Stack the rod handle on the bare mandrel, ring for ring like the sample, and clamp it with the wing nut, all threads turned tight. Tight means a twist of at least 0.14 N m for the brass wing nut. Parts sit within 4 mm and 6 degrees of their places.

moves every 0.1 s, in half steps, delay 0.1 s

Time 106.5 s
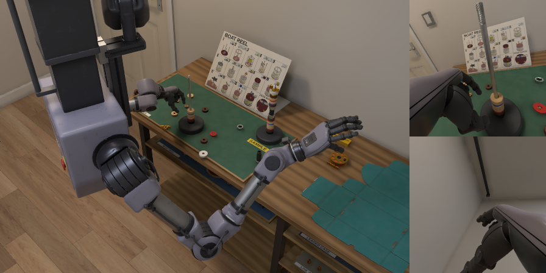C541 R600722501598518508519402500096t515488623i526605624m505606625r484606622l460602603e493779451 L465812658539592498466513407028t515483624i523423625m505456574r489460566l473462559e365773597

L509508443510466486500
L522516444506464484500
L532522448500464486500
L545530456495464489500
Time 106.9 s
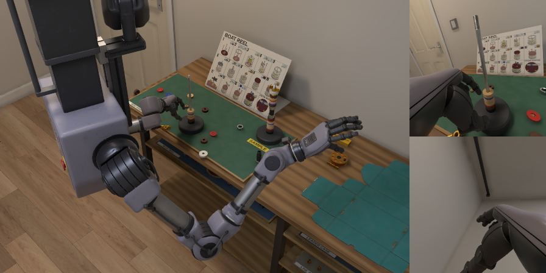C541 R600722501598518508519402500096t515488623i526605624m505606625r484606622l460602603e493779451 L468814646548586517495522403028t515483624i523423625m505456574r489460566l473462559e370786576

L556534466489466491500
L565538474484468491500
L569538484481470494500
L566536490481472497500
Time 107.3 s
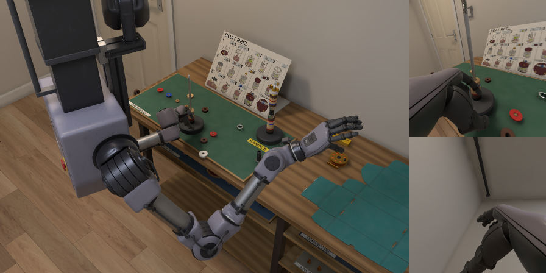C541 R600722501598518508518402500096t515488623i526605624m505606625r484606622l460602603e493779451 L480821639549585521521512403028t515483624i523423625m505456574r489460566l473462559e392793559

L563532493481474497500
L553528495482478498500
L541522496484482499500
L526514499489488498500
